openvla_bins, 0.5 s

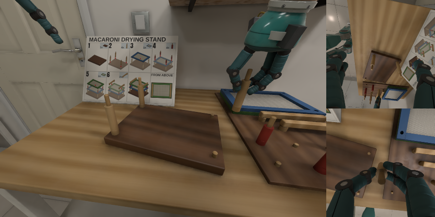R 201 -56 299, -1 72 69, 100 -1 3, 12, tips 0 -15 146, 12 13 147, -12 14 147. L -281 -150 250, 24 85 46, 2 -48 88, 126, tips 0 75 145, 12 -74 147, -12 -74 147. Base. Head 7 29. Camera 242, 0 -87 -48

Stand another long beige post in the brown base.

95 133 151 126 128 128 0 128 128 128 128 128 128 128 128 128 128 128 128 128 128 128 255 128 128 128 128 128 128 128 128 128 128 128 128 128 128
